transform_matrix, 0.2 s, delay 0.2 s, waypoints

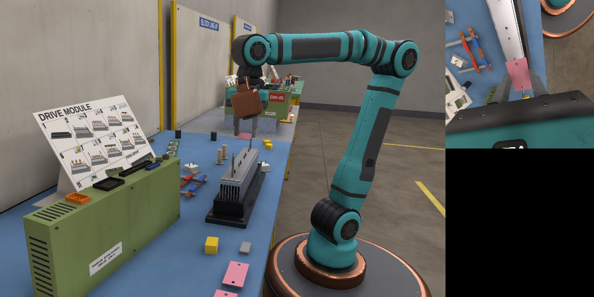R 388 228 216, -1 1 -100, -100 7 1, 39. Camera 297 1130 433, 16 -95 -28, -98 -18 4
matrix: -0.074 -0.997 -0.007 0.388 -0.997 0.074 0.012 0.228 -0.011 0.008 -1.000 0.216; gripper: 0.039

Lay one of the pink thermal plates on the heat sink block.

matrix: -0.073 -0.997 -0.005 0.396 -0.997 0.073 0.001 0.186 -0.001 0.005 -1.000 0.145; gripper: 0.029
